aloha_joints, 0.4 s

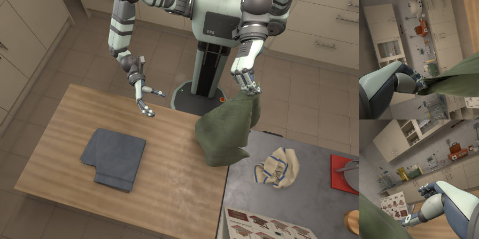R joints 138 21 -19 111 -70 16 20, 553 -166 413, 21 96 -21, 98 -21 0, 74, tips 12 -4 105, 17 83 106, 3 82 105, -11 83 102. L joints 170 -10 24 74 34 -30 -54, 582 101 678, 49 59 -64, -83 54 -13, 0, tips 14 -34 105, 19 -43 106, 4 -39 105, -10 -38 102. Torso joints 834. Base. Camera 889 -22 1142, -37 -6 -93, -24 97 3
[2.968, -0.178, 0.427, 1.298, 0.589, -0.529, -0.935, 0.00, 0.014, -0.034, 0.105, 0.019, -0.043, 0.106, 0.004, -0.039, 0.105, -0.010, -0.038, 0.102, 2.408, 0.360, -0.324, 1.934, -1.224, 0.271, 0.352, 0.91, 0.012, -0.004, 0.105, 0.017, 0.083, 0.106, 0.003, 0.082, 0.105, -0.011, 0.083, 0.102, 0.834, 0.000, 0.000, 0.000]

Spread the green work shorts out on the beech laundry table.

[2.968, -0.176, 0.542, 1.381, 0.758, -0.315, -1.117, 0.00, 0.020, -0.076, 0.075, 0.014, -0.014, 0.088, 0.005, -0.025, 0.097, -0.010, -0.039, 0.102, 2.409, 0.360, -0.324, 1.935, -1.224, 0.271, 0.352, 0.91, 0.013, -0.004, 0.105, 0.017, 0.083, 0.106, 0.003, 0.082, 0.105, -0.011, 0.083, 0.102, 0.834, 0.000, 0.000, 0.000]
